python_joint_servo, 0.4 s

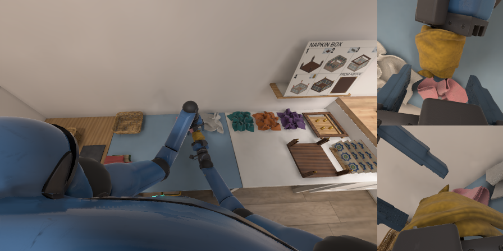R joints -36 4 63 -163 -24 -162, 550 93 924, 87 49 0, 41 -72 -56, 8. L joints -11 18 93 7 -105 -137, 543 98 962, 7 -13 -99, -48 86 -15, 85. Torso joints 777. Base. Camera 99 19 1690, 54 15 -83, 27 -96 0
right.servo_j([-0.630, 0.070, 1.099, -2.839, -0.423, -2.828])
right.gripper.move(0.008)
left.servo_j([-0.194, 0.308, 1.622, 0.119, -1.832, -2.400])
left.gripper.move(0.085)
torso.move(0.777)
base.move(0.000, 0.000, 0.000)

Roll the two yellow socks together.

right.servo_j([-0.629, 0.071, 1.097, -2.841, -0.424, -2.826])
right.gripper.move(0.000)
left.servo_j([-0.257, 0.323, 1.535, 0.034, -1.820, -2.367])
